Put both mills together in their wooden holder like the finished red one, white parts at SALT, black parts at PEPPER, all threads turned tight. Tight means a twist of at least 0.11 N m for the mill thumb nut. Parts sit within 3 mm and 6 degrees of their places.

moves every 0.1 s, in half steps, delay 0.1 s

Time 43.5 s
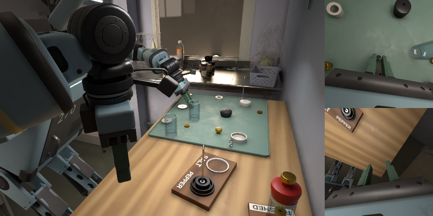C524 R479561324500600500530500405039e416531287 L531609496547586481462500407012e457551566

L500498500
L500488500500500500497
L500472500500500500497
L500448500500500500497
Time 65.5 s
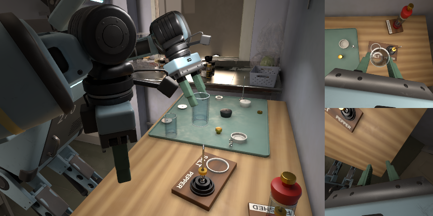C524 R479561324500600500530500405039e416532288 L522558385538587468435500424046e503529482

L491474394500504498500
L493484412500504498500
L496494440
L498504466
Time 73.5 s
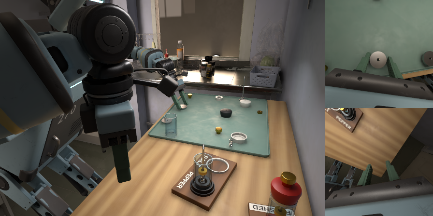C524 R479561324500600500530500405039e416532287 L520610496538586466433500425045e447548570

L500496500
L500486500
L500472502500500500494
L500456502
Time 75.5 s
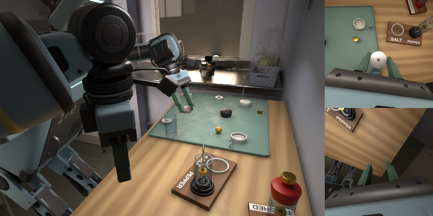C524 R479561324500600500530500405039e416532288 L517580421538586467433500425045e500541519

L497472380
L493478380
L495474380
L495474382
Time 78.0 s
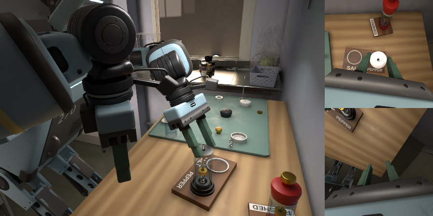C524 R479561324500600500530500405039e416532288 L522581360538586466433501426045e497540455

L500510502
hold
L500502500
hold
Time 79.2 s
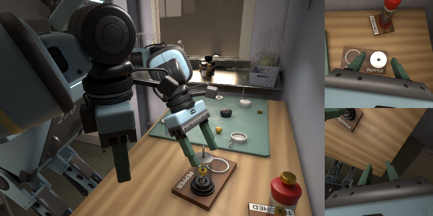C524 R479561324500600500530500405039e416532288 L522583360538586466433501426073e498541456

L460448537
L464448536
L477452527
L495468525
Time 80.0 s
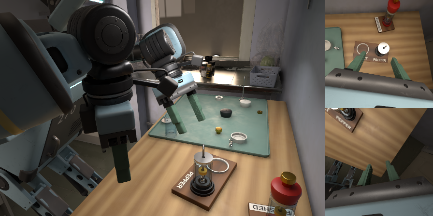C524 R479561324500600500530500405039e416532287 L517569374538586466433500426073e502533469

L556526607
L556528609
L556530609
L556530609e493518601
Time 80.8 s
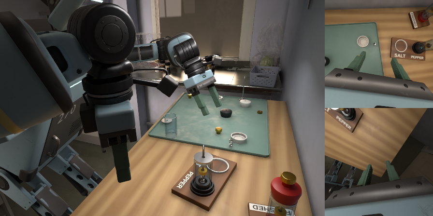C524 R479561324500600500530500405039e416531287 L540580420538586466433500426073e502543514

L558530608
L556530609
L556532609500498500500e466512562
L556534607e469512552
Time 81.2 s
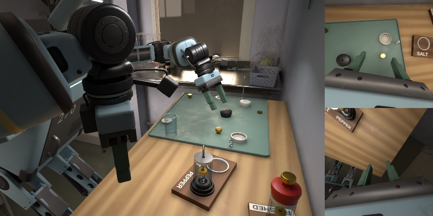C524 R479561324500600500530500405039e416532287 L552587444538586466433500426073e495548530

L553536603e472510543
L543536586e477512533
L533534567
L521528542
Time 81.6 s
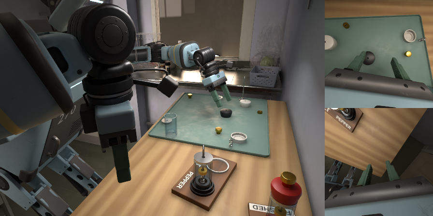C524 R479561324500600500530500405039e416532287 L563594466538586466433500425073e489550540

L512522521
L505514506
hold
hold
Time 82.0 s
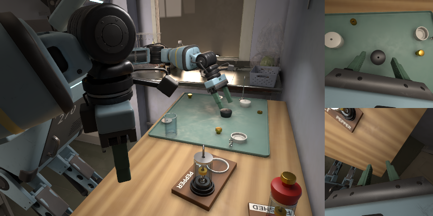C524 R479561324500600500530500405039e416532288 L566599472538586466433500425073e487552542

hold
L500508500
L500520500
L500536500
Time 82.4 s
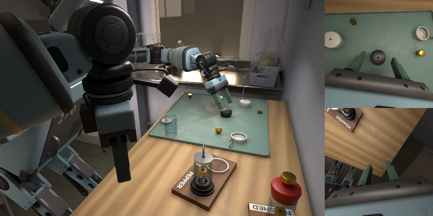C524 R479561324500600500530500405039e416532288 L566601471538586466433500425073e487553542

L500542500
L500536500
L498524500
hold
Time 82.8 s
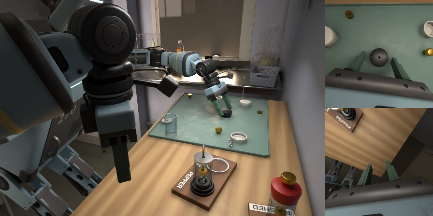C524 R479561324500600500530500405039e416532288 L566608471538586466433500425073e487556541

L500502500
hold
hold
L500500500500500500475
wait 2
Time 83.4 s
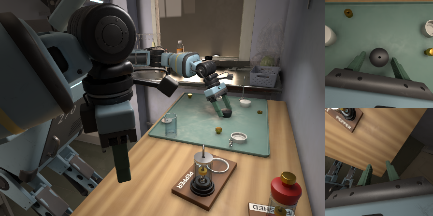C524 R479561324500600500530500405039e416532288 L566609471538586466433500425072e487556541

hold
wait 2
L500498500500500500495
L500488500
L500472500
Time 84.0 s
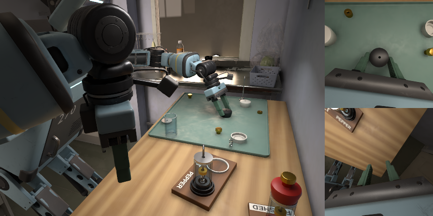C524 R479561324500600500530500405039e416532288 L566609471538586466433500425052e487556541

L500456500
L500446496
L492448485
L482456468
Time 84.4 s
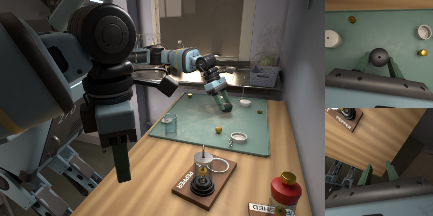C524 R479561324500600500530500405039e416532288 L566601471538586466433500425052e487553542

L469462439e516480480
L457462414e523478469
L449466401
L446468395
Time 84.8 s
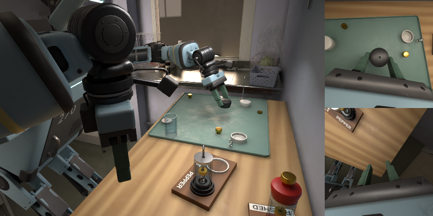C524 R479561324500600500530500405039e416532288 L560592459538586466434501425052e490549538

L446470393
L446472393
L444472393e532478426
L444472393e530474420
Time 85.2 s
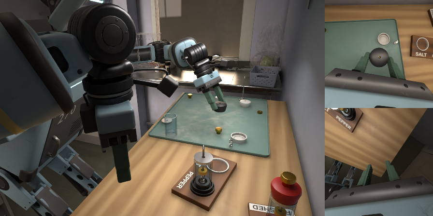C524 R479561324500600500530500405039e416532288 L548585436538586466434500425052e497547525

L444474393500502500500
L446474395
L446472395
L446472393
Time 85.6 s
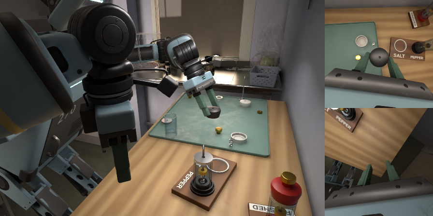C524 R479561324500600500530500405039e416532288 L537580413538586466433501426052e503542507

L446472393e503470397
L446472393
L446474395
L447476401
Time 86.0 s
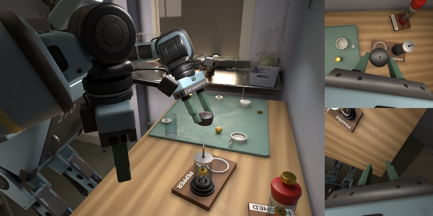C524 R479561324500600500530500405039e416531287 L525573390538586466433500426052e505537485

L455476414
L464482431
L477488454
L485492471
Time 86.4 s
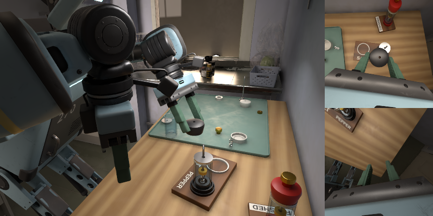C524 R479561324500600500530500405039e416531287 L515569371538586466433500426052e501533466

hold
hold
hold
L500500500
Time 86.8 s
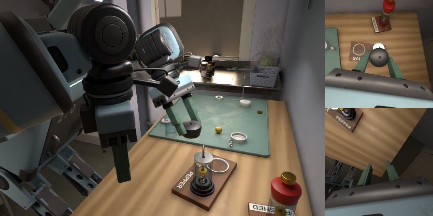C524 R479561324500600500530500405039e416531287 L513568367538586466433500426052e499533462

Re502510500 L502500498
L509502491
L518504482
L527500473
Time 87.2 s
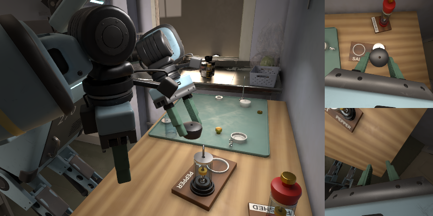C524 R479562324499600500530500405039e416533288 L514569367538586466433500426052e499534461

L529510473
L522514480500500500500
L513516489
L506520495
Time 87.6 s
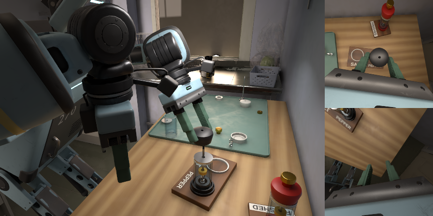C524 R479561324500600500530500405039e416532288 L520570361538586466433500426052e497535456

L500526500
L500534500
L500540500
L500536500
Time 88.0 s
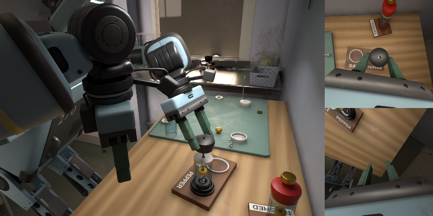C524 R479561324500600500530500405039e416532288 L521576361538586466433500426052e498538456

L500524500
L500512500
hold
hold
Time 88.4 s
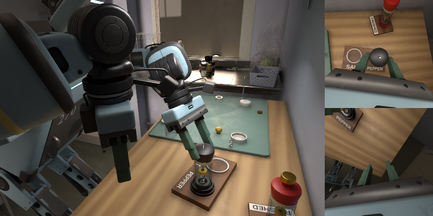C524 R479561324500600500530500405039e416532288 L521581361538586466433500426052e498541456

L500500500500500500516
hold
hold
hold
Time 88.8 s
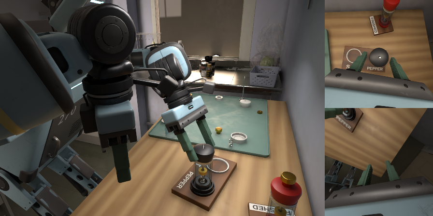C524 R479561324500600500530500405039e416532288 L521581361538586466433500426068e498541456

L500496502
L498486502
L491472507
L474458523
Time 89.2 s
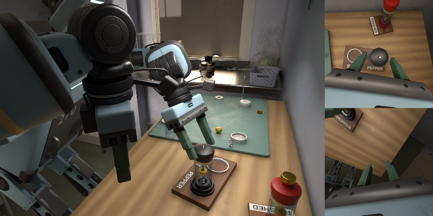C524 R479561324500600500530500405039e416532288 L520579361538586466433500426068e498540457

L460448539
L464446536
L477454527
L497470525
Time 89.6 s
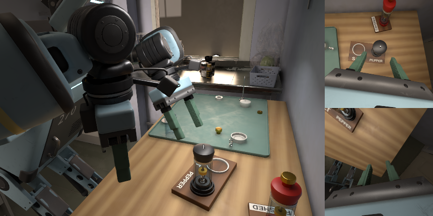C524 R479561324500600500530500405039e416532288 L513569368538586466433500426068e500535462

L516490533
L534512555
L547528579
L556540594
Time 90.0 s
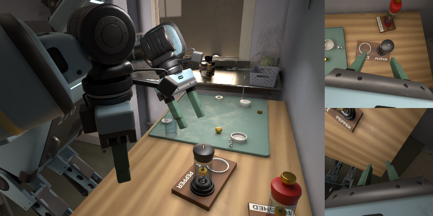C524 R479561324500600500530500405039e416532288 L517568377538586466433500426068e502534470

L559546602
L561550602
L561550602e501528600
L559552602
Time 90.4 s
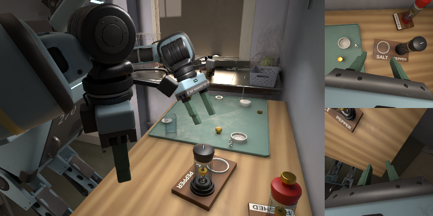C524 R479561324500600500530500405039e416532288 L530578399538586466433500426068e505541492

L559552602
L559554598500498500500
L556554594
L547552581
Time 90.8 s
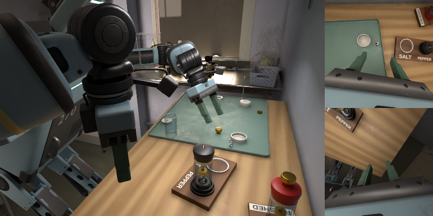C524 R479561324500600500530500405039e416532288 L543589421538586466433500425068e503548512

L537546562
L524538538
L512528519
L503514506
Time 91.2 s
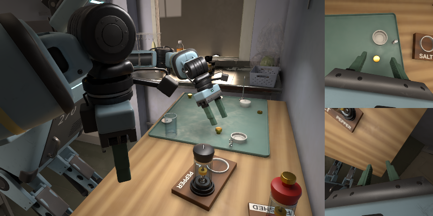C524 R479561324500600500530500405039e416532288 L549598433538586466433500425068e499554522

hold
hold
hold
L500508498500500500477e502494498
L500518498e502500496
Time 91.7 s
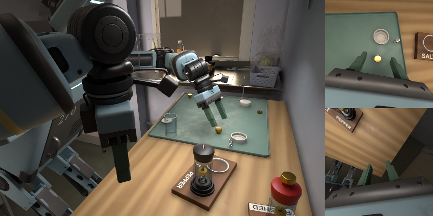C524 R479561324500600500530500405039e416532288 L550600433538586466433500425068e498555523

L500532500
L500538500
L500534500
L500522500
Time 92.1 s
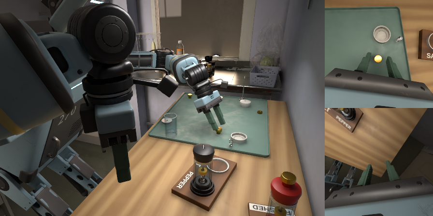C524 R479561324500600500530500405039e416532288 L550606433538586466433500425045e498557523

L500510500
hold
hold
L500500500500500500474
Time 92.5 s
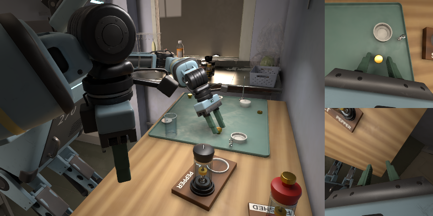C524 R479561324500600500530500405039e416532288 L550608433538586466433500425045e498558523

hold
hold
hold
hold
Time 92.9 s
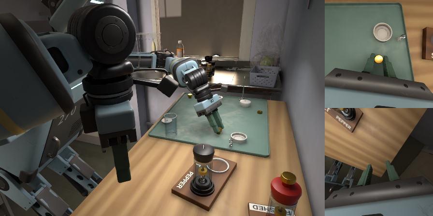C524 R479561324500600500530500405039e416532288 L550608433538586466433500425024e498558523

hold
L500494500500500500493
L500482500500500500504
L500460500
L500438500
L495426487
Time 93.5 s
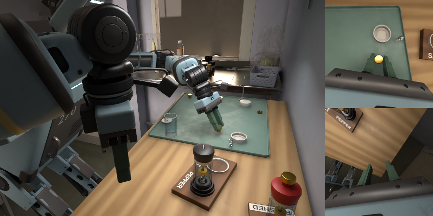C524 R479561324500600500530500405039e416532288 L550604433538586466433500425024e498556523

L484422467
L472428443e518458458
L461436422
L456448406
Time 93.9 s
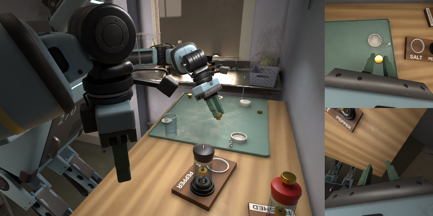C524 R479561324500600500530500405039e416533288 L546588426538586466433500425024e501549518

L453458400
L451466399
L451468397
L450470395e501474399
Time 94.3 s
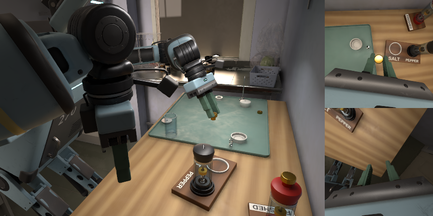C524 R479561324500600500530500405039e416533288 L536579405538586466433500425024e505543500

L450472395500502500500e493470402
L451472399
L451472401
L456478410
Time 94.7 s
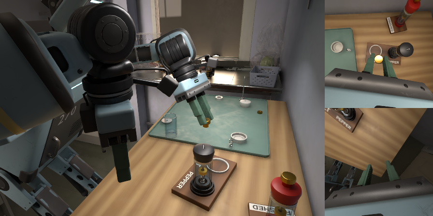C524 R479561324500600500530500405039e416532288 L526572383538586466433501426024e504537478

L464480425
L474484446
L482490466
L492494483
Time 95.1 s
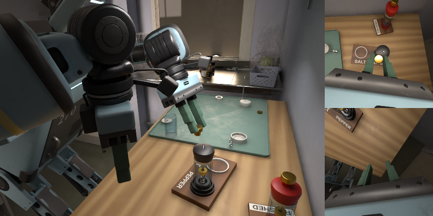C524 R479561324500600500530500405039e416532288 L518568366538586467433501426024e499534461

L497498494
hold
L500500500
hold
L504500496
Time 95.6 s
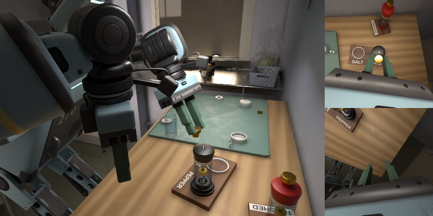C524 R479561324500600500530500405039e416532288 L517568364538586466433500426024e498534459

L511502489
L516506484
L518510482
L517512486
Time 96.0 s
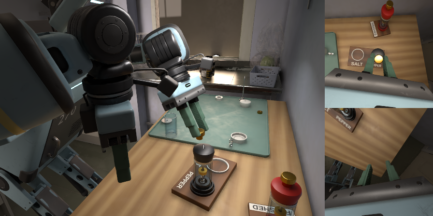C524 R479561324500600500530500405039e416532288 L519568362538586466433500426024e497534457

L509516491
L504518498
L500516500
L500510500
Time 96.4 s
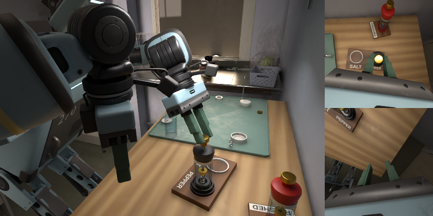C524 R479561324500600500530500405039e416532288 L521572360538586466433500426024e497536455

L500506500
hold
hold
L500498500500500500540
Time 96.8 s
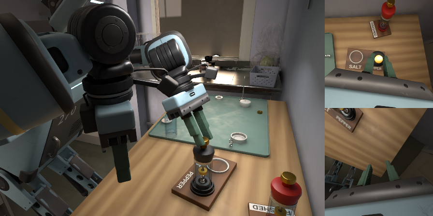C524 R479561324500600500530500405039e416532288 L521573360538586466433500426024e497537455

L500498500500500500540
L500498500500500500540
L500500500500500500531
hold
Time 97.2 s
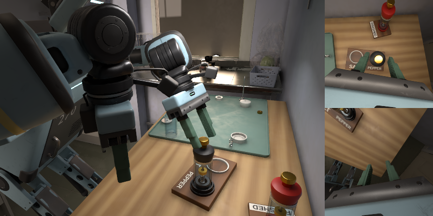C524 R479561324500600500530500405039e416532288 L521573360538586466433500426061e497537455

hold
hold
L496490504
L489480511
L473474527
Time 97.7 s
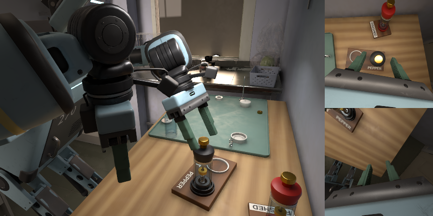C524 R479561324500600500530500405039e416532288 L521572360538586466433500426070e497536455

R500498500 L458474539
R500490502 L460472537
R505480506 L473474525500502500500
R522480520500498500500 L491490511496508496500
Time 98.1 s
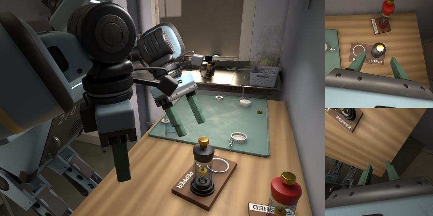C524 R479560324500600500530500405039e416532288 L514566367538586466433500426070e499533462

R544488537 L506508503491518491500
R567502559500496500500 L516530500482532486500
R580512572500494500500 L522544498476544482500
R587520579500494500500e592486550 L522554498470548481500
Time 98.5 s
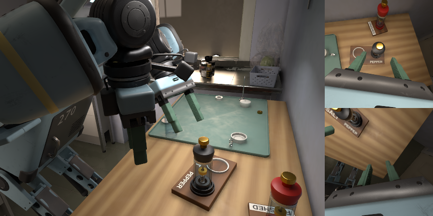C524 R488558332500600500532500405039e427529292 L514567368538581455423500436070e502536469

R589526581500494500500e591486559 L518554498468550483500
R587528579500494500500 L516556498466550486500e506578576
R582528574500494498500 L514554498467548490500
R564522555500496498500 L510548499471542493500
